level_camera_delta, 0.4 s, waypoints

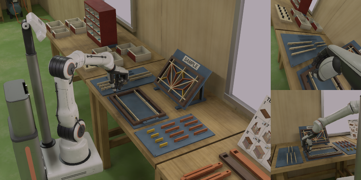R -145 1166 1983, 1 100 -1, 48 0 88, 12, tips 22 50 177, 34 83 178, 8 84 178, -14 57 94, -30 55 85. Base. Camera 1233, -1 51 86, 100 2 0

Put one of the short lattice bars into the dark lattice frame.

R477500582506451500499t500500500i500499500m500500500r500500500l500500500
